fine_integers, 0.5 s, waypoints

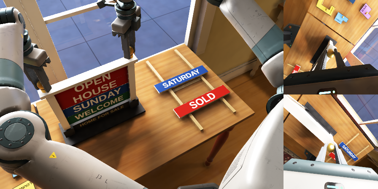R 643 -145 350, 0 0 -100, 24 -97 0, 30. L 772 168 345, 0 0 -100, 94 34 0, 30. Base. Camera 179 340 951, 39 -47 -79, -78 -63 -2
64253,-14529,35023,31143,3809,-74,3028,77176,16846,34466,18009,25713,2,3012,0,0,0

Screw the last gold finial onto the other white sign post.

64279,-14571,34198,31361,-1092,2,2032,77164,16798,34241,21700,22785,-58,35,-6,-7,3
